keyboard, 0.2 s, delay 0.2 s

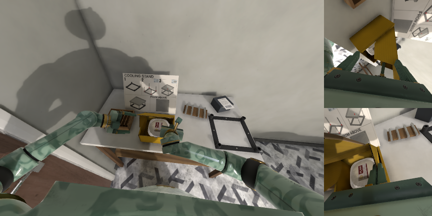R 58 548 337, 11 62 78, 98 7 -19, 2. L -181 529 346, 74 60 28, 38 -73 57, 100. Base. Head 6 49. Camera 702, 0 75 66, 100 0 0

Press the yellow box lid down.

R> x2 L> d23 f6 w10 k4 q1 l5
